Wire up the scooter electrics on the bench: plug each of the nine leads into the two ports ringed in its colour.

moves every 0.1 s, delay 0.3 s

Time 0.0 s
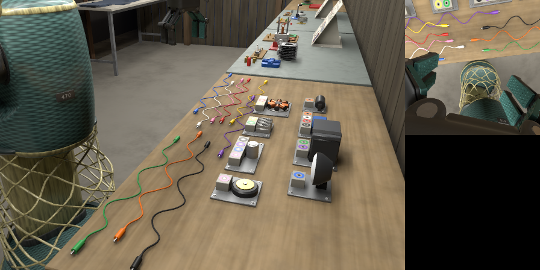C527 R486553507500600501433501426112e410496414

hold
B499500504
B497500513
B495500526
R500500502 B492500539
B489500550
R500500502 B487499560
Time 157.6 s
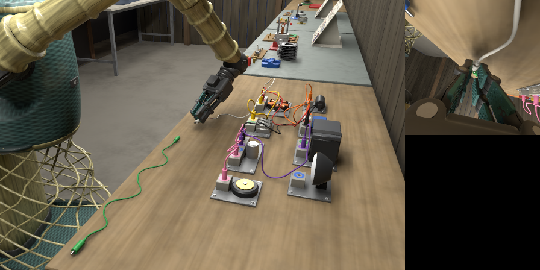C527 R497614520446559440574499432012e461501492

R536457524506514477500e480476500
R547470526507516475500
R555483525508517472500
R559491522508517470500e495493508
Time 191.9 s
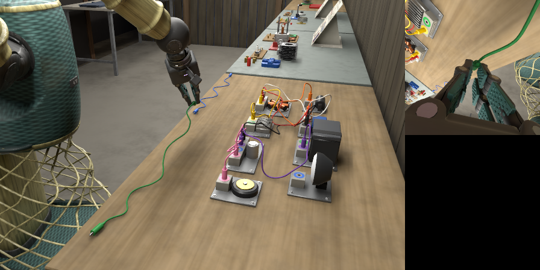C527 R493591499519587546407530481012e397472419

R531498510476481488500
R530500509476482488500
R531503508476482488500e514489577
R532505509477482488500e515495577
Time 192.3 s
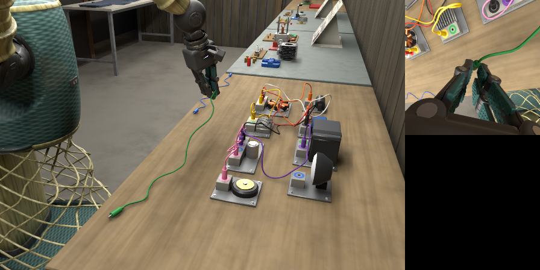C527 R506588504525595519424532443012e406459449

R532510508478482489500e517502574
R532515508478483489500e519509571
R528521507482486491500e519514572
R522524505486489493500e516517571
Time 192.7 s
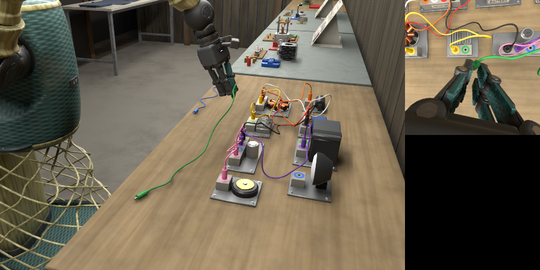C527 R520590508540592495448518416012e412454482

R514519504492493495500e512515550
R507513502
R503506499
R501502499
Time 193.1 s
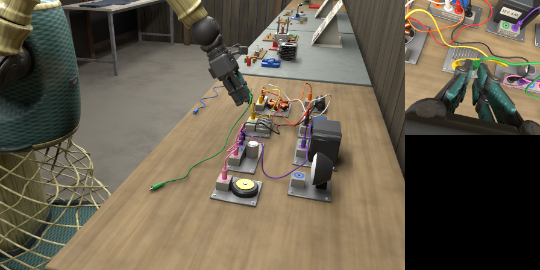C527 R531598512552583482468500405012e420459511

hold
hold
hold
Re501500495
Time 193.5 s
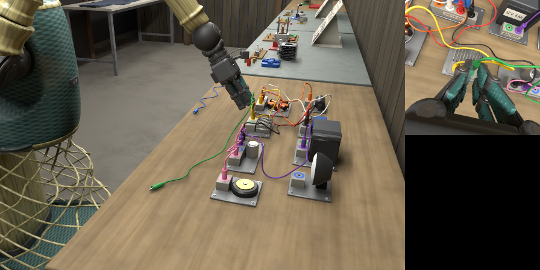C527 R533601512554583482468500405012e423462517

Re503499487
Re504499481
Re504500478
Re505501475
R500501501e506501473
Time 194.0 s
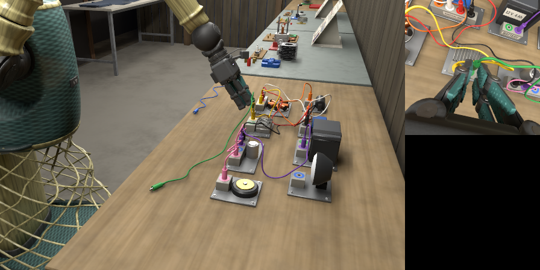C527 R533601512554583482468500405012e423462514

R500507501499500501500e510505477
R501513501499500502500e512508489
R501517501e511509504
R500518502e510509512
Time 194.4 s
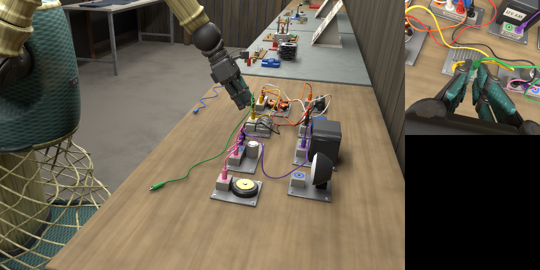C527 R533601512553583482468500405012e425462504

R500515501e508507513
R500512500e506506511
R500510500e504505509
R499508501e504505508
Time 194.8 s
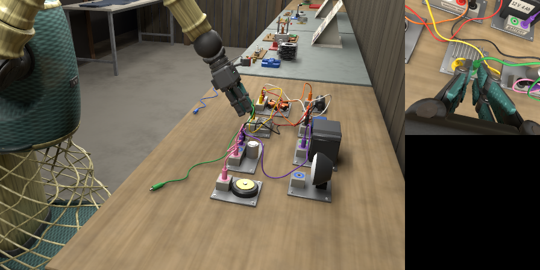C527 R533607512552583481468498405012e430465503

R500506501499500501500e503503506
R500505500e503503504
R499507500e503503502
R499509499e504504501
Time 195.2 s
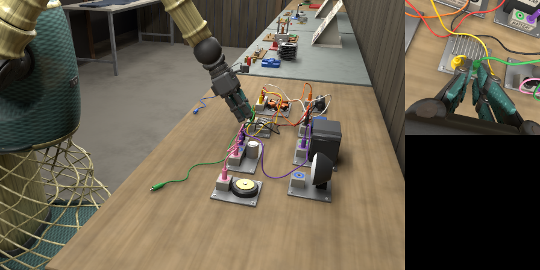C527 R533612512552583481468499405012e432468508

R500509499e505504499
R500509500e506505496
R500511500e508505489
R500512500e509505485
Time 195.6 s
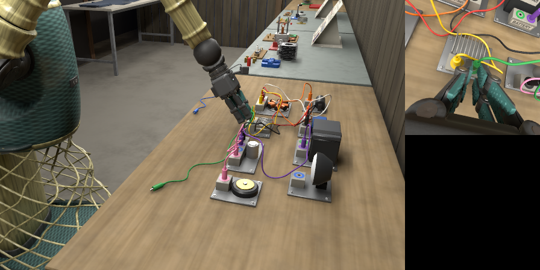C527 R533613512553583480468498405012e432468512

Re507503486
hold
R500506500e505502481
R500503500e505501475
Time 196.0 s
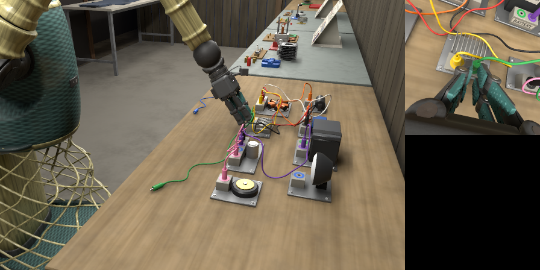C527 R533614512553582480468498405012e433469512

R500501500e504500477
R500499500e502499485
Re501499493
hold
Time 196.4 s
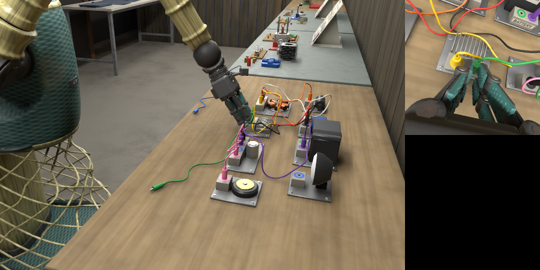C527 R533614512552583480468497405012e433469508

hold
hold
R500499501500500500510
hold
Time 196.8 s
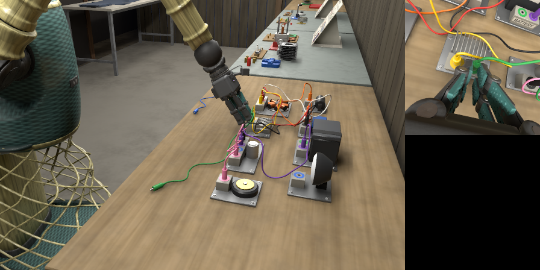C527 R533614512551584480468498405012e434469504

hold
hold
R496494501
R490484503
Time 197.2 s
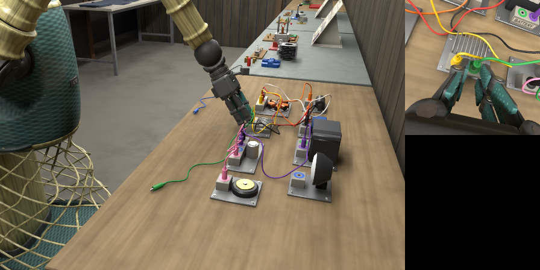C527 R533614512551583480468498405022e434469504

R482472505500499502508e479482478
R475461506499497505500e473478454
R470459498498495510500e471480442
R467464486497493515500e472484443
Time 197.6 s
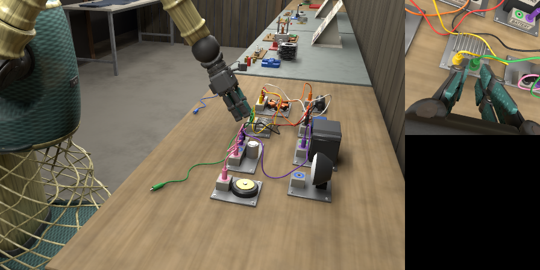C527 R530609513551584480468497405022e431466503

R467470477497491518500e474488451
R469482465496489521500e482496451
R470492454496487525500e493509439
R472499446495486528500e502520433
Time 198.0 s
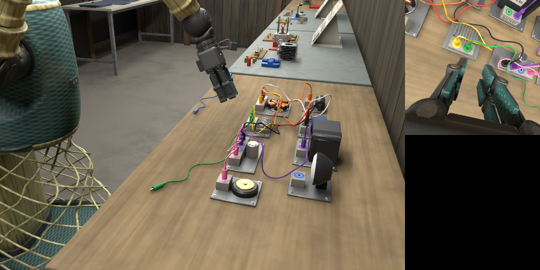C527 R515591509536591481480488403030e416456478

R472502441494485531500e508525440
R471503442493484532500e511525455
R472503444493483533500e513522469
R471504442493484533500e515516487
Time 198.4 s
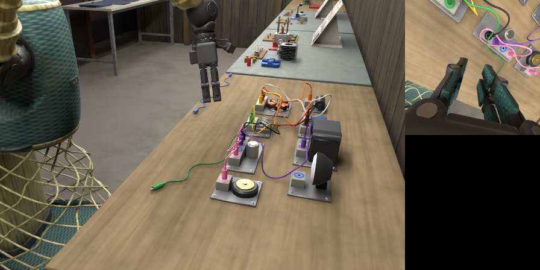C527 R504589490507598479503479402030e414460458

R471505441493484533500
R470508443493484531500
R470513443493485529500e517517493
R472519446494487526500e518520492
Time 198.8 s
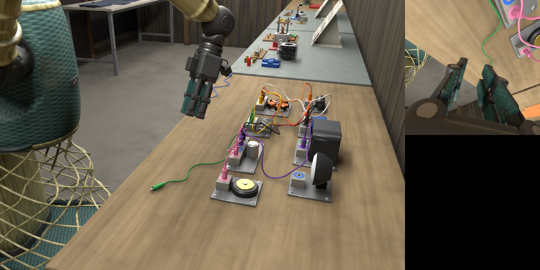C527 R490591461464587465541481411030e420470443

R474525451495489523500e519521492
R479526461496491517500e518519494
R484525470496494512500e515516495
R488519480497496507500
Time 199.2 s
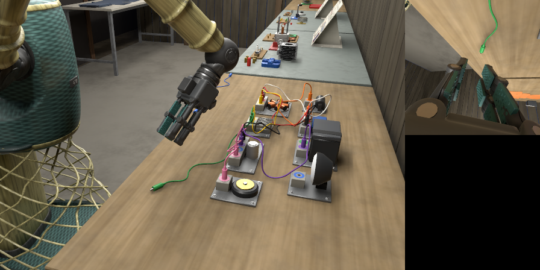C527 R479597441445568452561493421030e425476440

R493513488
R497505495500500500500
R499501498
hold
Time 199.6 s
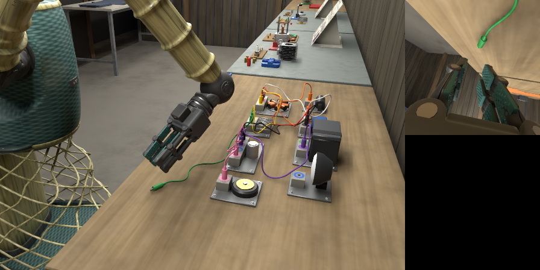C527 R473607429439557445568500426030e431483437

hold
R499509500500500500492
R499518500500501500500
R500522500e512513498
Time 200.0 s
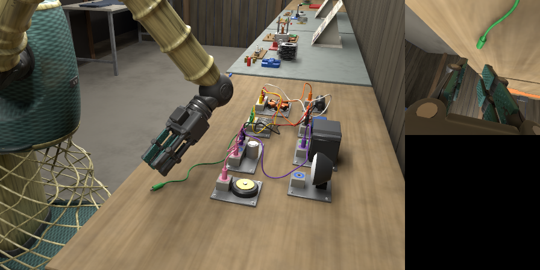C527 R472607428439557445567500426030e431484437

R501521500e511513497
R500516500e508510498
R499511500
R500506500
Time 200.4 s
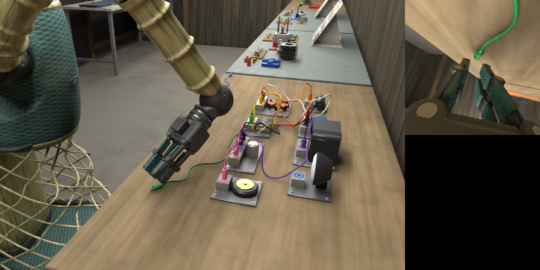C527 R472615428439557445567500425022e435487436

R500502500500500500478
hold
hold
R500501501
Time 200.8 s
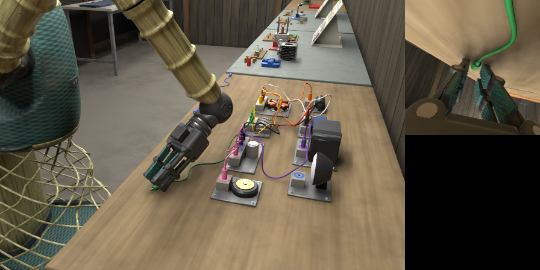C527 R472619428439557445567500425022e438490436

R500499501
R501489503501500499500
R501476505501501497500
R501460507501503493500e472474496
R504450510502506490500e462469493
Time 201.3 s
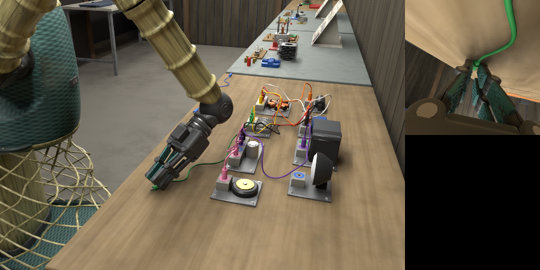C527 R472618428439557445567500425012e437489436

R512446513503508486500e460469495
R522448517503509483500e465473498
R535458522504511481500e477482501
R547471524505512478500e490491503
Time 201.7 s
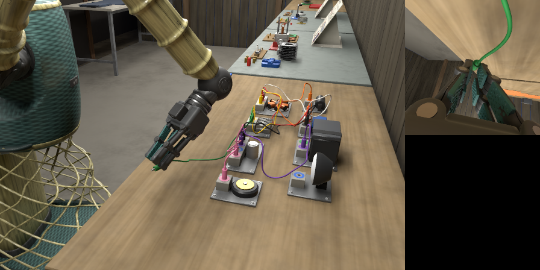C527 R474600432444566451562494422012e422476435

R555485525505512476500e498497504
R558493526505513473500e503500503
R559496527506514471500e504501503
R560497527506515471500e504499505
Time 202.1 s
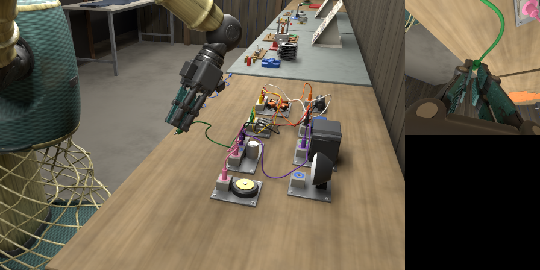C527 R491584442460584464544483412012e416471436

R560498528506515470500e505499509
R560500529506514470500e507498513
R559500529506514471500e510497519
R559501528506513472500e515497526
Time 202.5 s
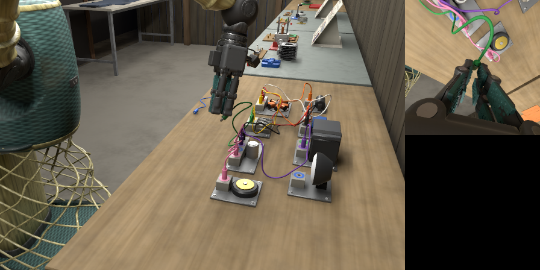C527 R513582452487596475519478404012e418471438

R558506528505512474500e520499534
R556512528504511477500e526502542
R550523525504509480500
R541533521503508483500
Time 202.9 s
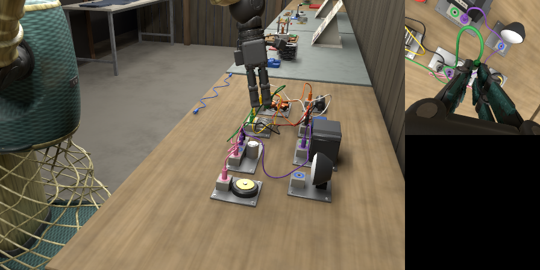C527 R542581466527595483487486402012e425470450

R529536515502506487500
R518533511502504491500
R510525506501502495500
R505516503
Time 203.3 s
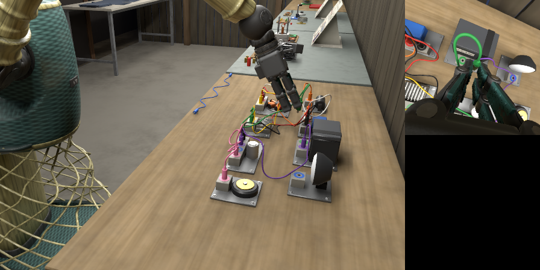C527 R561590475547586482472496404012e435473466

R502509502e505504504
Re501502500
hold
hold
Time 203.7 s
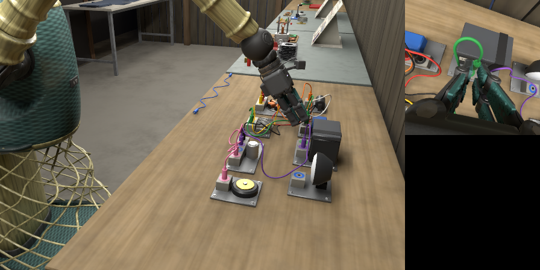C527 R567600478554582482468500405012e442477479

R499507499500500499500
R499515498
R500519498499500499500
R500519500
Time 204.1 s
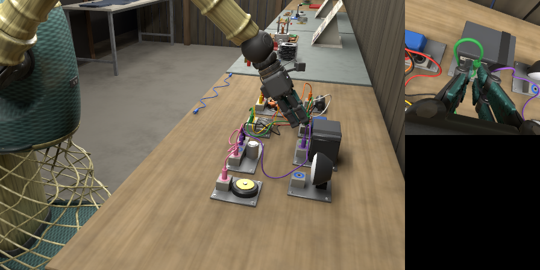C527 R567601478554582482468500405012e442477479

R499516500
R499512500
R500509499
R500508500e504504499
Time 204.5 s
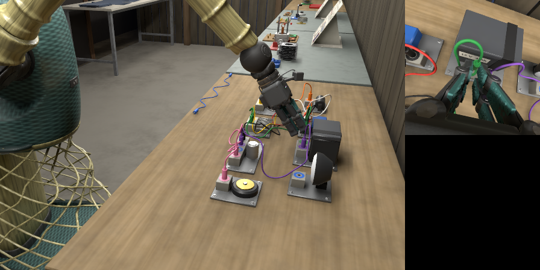C527 R566609478555582481468500405012e446481487

R500507501e504504499
R500506501e503503503
R499507500e503504503
R499508499e503504502
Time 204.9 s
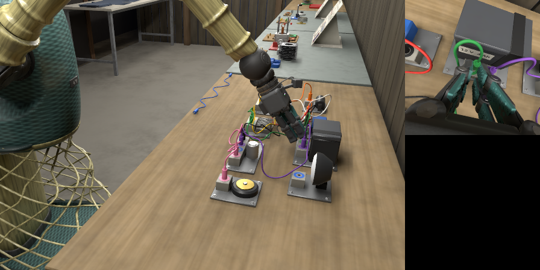C527 R566613478555581481468500405012e448482488

R499510499e504505500
R500511499e505506497
R500512499e505506497
R499511500e505506497
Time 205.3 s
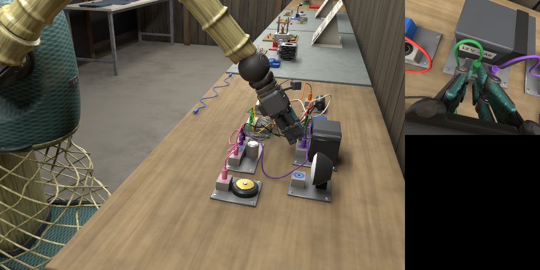C527 R566614478556581481468500405012e448483490

R499512500e504506494
R499511500e504505492
R499507500e502503485
R500503499e500500481
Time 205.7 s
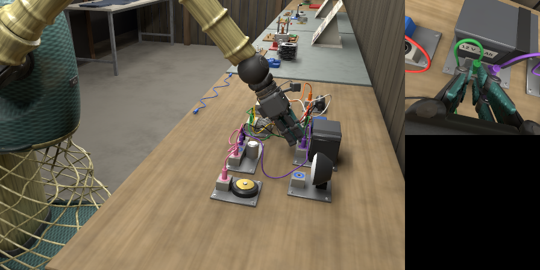C527 R566615478557580481468500405012e449483493

R500500499e499500481
R500498500e499499485
Re499499492
R500498500
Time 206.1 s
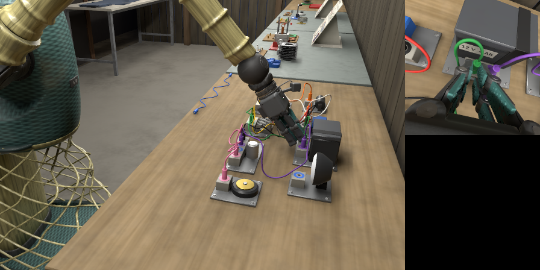C527 R566615478556581481468500405012e449483492

hold
hold
R499498500500500500510
hold
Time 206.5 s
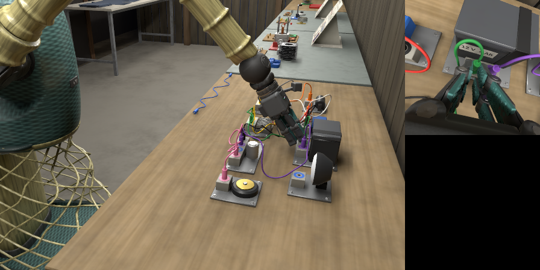C527 R566615478555582481468500405012e449483488

hold
hold
R498495501
R494484502
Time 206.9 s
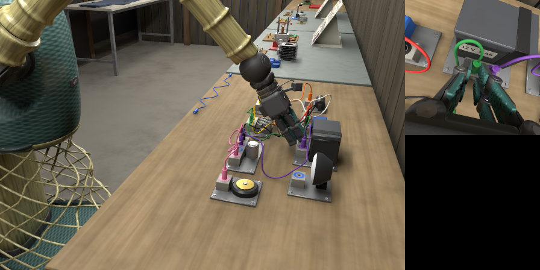C527 R566614478555582481468500405022e448483487

R489469504499499502508
R484457506498496505500
R480450509495492509500
R476448514492487515500
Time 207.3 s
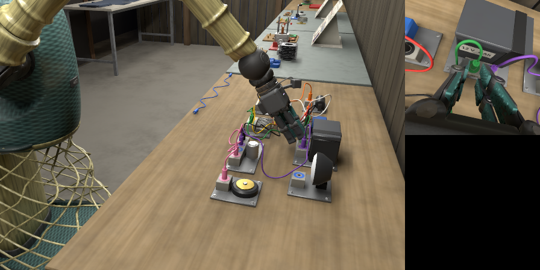C527 R565611478555582481468500405022e446480487

R470454524490484521500
R464466532488482524500
R461480539487480526500e498498501
R461491543487479526500e507503512
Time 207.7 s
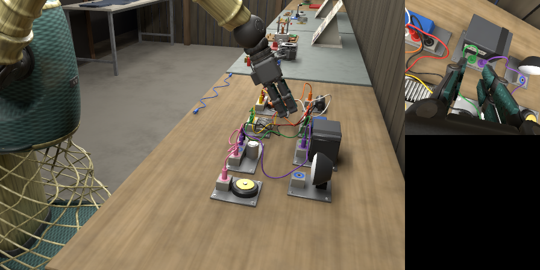C527 R556591482546587480480488403030e434471471

R462499543487479527500e512505522
R463503542487480527500e516507530
R463504542487480527500e517509534
R463504542487480527500e516510538
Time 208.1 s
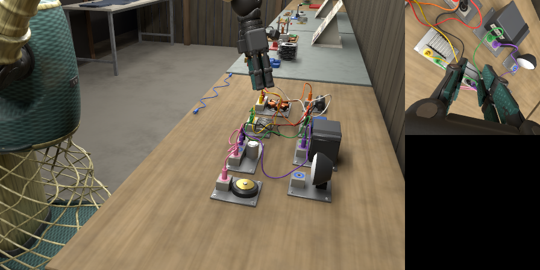C527 R538580500516594471521468408030e433470473

R463505543487480526500e516511541
R461509545487479526500e516513545
R461515544487480526500e517517547
R462523541487481525500e518522547
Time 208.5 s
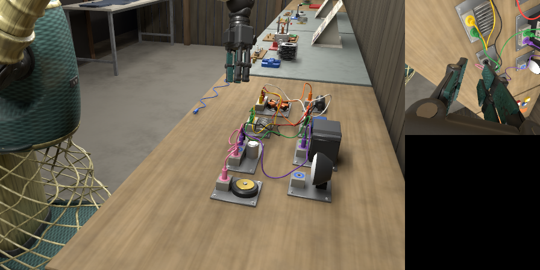C527 R522581518491588454560467427030e439473488

R465531538488482523500e519526546
R469537534490485520500e520530543
R474538527492488516500e518529536
R480534520494491512500e514526528
